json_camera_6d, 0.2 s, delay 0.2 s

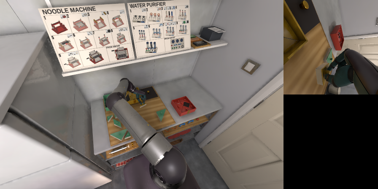R 6 72 967, 20 95 23, 94 -25 24, 1, tips 15 36 125, 16 58 126, 6 44 69, -10 42 61, -22 40 55. Base. Camera 1697, 0 -67 -74
{"arm": {"position": [0.006, 0.072, 0.967], "rotation": [-0.284, -0.164, 0.945, 0.938, -0.252, 0.239], "gripper": 0.001, "thumb": [0.015, 0.036, 0.125], "index": [0.016, 0.058, 0.126], "middle": [0.006, 0.044, 0.069], "ring": [-0.010, 0.042, 0.061], "little": [-0.022, 0.040, 0.055]}, "base": [0.000, 0.000, 0.000]}

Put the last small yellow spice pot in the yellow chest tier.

{"arm": {"position": [-0.016, 0.028, 1.001], "rotation": [-0.721, 0.119, 0.682, 0.460, -0.654, 0.600], "gripper": 0.000, "thumb": [0.016, 0.043, 0.123], "index": [0.017, 0.052, 0.124], "middle": [0.006, 0.044, 0.069], "ring": [-0.010, 0.042, 0.061], "little": [-0.021, 0.040, 0.056]}, "base": [0.000, 0.000, 0.000]}
